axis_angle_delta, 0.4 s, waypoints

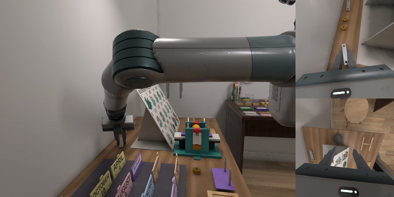R 597 -370 160, -1 4 -100, -99 -12 1, 69. L 731 82 18, 26 -53 -81, -89 -45 0, 17. Camera 281 793 363, 39 -90 -17, -92 -39 -3

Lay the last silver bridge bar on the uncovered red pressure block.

right position: 9.5 0.8 -3.0; rotation: 0.95 0.05 -0.30 17.6; gripper: 8.5
left position: 0.0 0.0 -0.1; rotation: 0.34 -0.40 -0.85 0.4; gripper: 0.0
